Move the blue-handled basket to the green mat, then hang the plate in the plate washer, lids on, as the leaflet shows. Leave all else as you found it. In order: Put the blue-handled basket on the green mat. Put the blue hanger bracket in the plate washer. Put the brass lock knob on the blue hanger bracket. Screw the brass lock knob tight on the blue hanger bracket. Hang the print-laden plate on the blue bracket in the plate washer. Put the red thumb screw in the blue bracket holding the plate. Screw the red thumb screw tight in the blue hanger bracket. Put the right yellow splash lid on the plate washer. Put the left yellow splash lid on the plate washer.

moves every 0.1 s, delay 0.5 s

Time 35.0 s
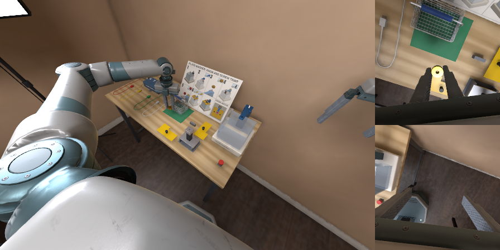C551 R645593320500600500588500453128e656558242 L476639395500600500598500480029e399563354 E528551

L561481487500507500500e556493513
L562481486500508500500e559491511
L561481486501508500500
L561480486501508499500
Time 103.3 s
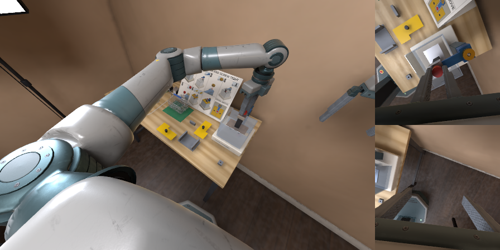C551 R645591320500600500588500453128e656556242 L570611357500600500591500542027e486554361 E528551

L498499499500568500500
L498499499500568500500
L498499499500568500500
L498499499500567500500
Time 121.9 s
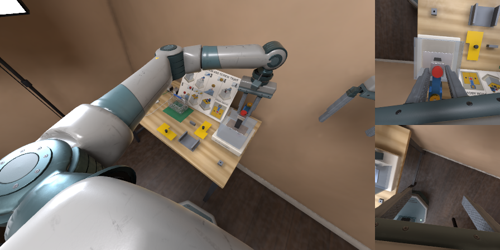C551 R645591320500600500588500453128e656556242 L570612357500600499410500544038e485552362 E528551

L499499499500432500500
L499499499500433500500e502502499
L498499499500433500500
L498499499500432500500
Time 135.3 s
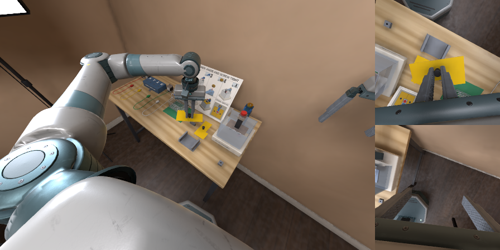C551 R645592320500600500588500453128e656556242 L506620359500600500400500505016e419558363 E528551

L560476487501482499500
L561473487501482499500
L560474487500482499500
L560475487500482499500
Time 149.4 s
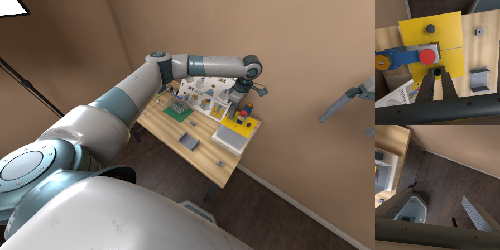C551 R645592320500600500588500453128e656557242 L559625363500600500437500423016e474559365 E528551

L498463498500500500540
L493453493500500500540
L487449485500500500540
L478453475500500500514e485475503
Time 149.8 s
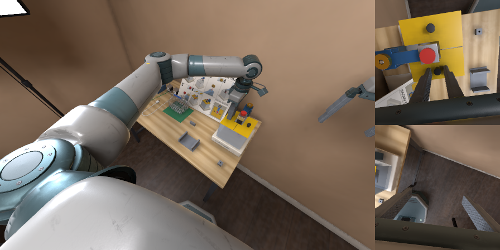C551 R645592320500600500588500453128e656557241 L559624363500600500437500423030e474559365 E528551

L471459466e481477503
L465465460e477480503
L464468458
L467471462e481481501
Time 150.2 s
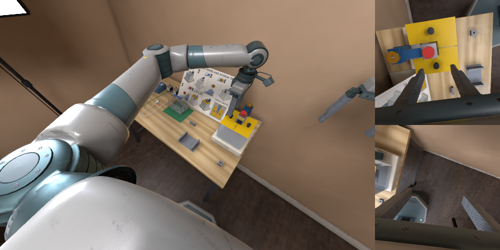C551 R645592320500600500588500453128e656557241 L558611362500600500437500423075e474553365 E528551

L472475467e483472499
L479482475e488474498
L485488483
L492494490
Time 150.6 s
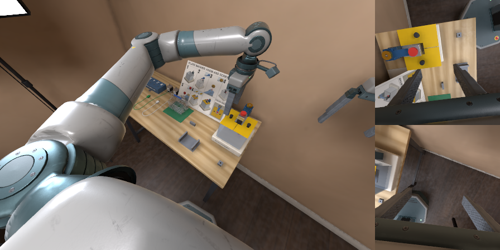C551 R645592320500600500588500453128e656557241 L549597350500600501437501423080e467544366 E528551

L496497496
hold
hold
hold
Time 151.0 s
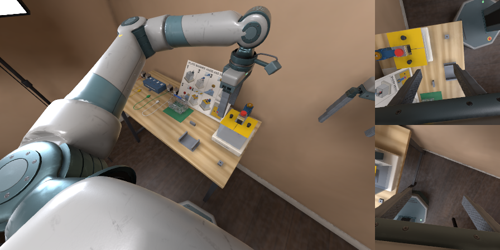C551 R645592320500600500588500453128e656557242 L540589340500600501437501423080e461535366 E528551

hold
hold
hold
hold
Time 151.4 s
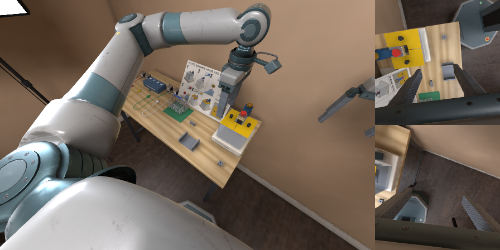C551 R645592320500600500588500453128e656557242 L539588338500600500437500423080e459533366 E528551

hold
hold
hold
hold
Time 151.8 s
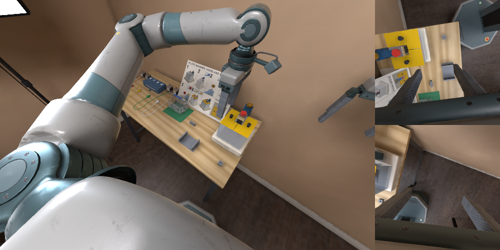C551 R645592320500600500588500453128e656557242 L539588338500600500437500423080e460533366 E528551

hold
hold
hold
hold
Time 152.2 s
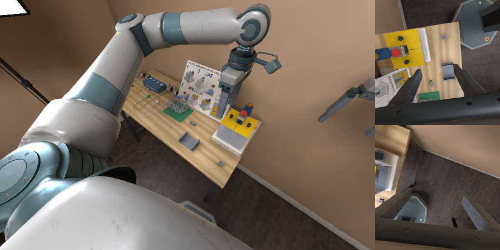C551 R645592320500600500588500453128e656557242 L539588338500600500437500423080e460533366 E528551

done
